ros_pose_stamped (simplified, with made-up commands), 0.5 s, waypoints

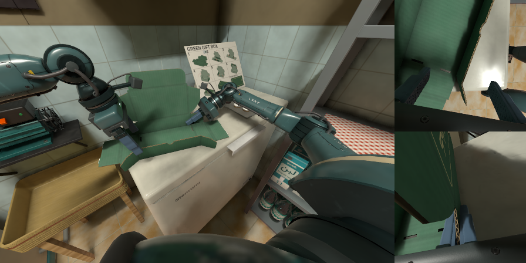R 541 -200 32, 10 86 -50, 99 -12 -1, 3. L 441 5 94, 1 -26 -97, -100 -1 -1, 93. Base. Camera 107 -36 350, 70 -33 -63, -43 -90 0
right_pose: {position: {x: 0.5409, y: -0.1996, z: 0.0318}, orientation: {x: -0.650, y: -0.574, z: -0.368, w: 0.334}}
right_gripper: {position: 0.0028}
left_pose: {position: {x: 0.4411, y: 0.0055, z: 0.0938}, orientation: {x: 0.705, y: -0.697, z: 0.095, w: 0.090}}
left_gripper: {position: 0.0927}
base: {forward: 0.0000, left: 0.0000, turn_left: 0.000}

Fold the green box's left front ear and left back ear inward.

right_pose: {position: {x: 0.5410, y: -0.1996, z: 0.0316}, orientation: {x: -0.650, y: -0.575, z: -0.370, w: 0.332}}
right_gripper: {position: 0.0041}
left_pose: {position: {x: 0.4464, y: 0.0305, z: 0.0956}, orientation: {x: 0.716, y: -0.670, z: 0.140, w: 0.136}}
left_gripper: {position: 0.1097}
base: {forward: -0.0001, left: 0.0000, turn_left: 0.000}
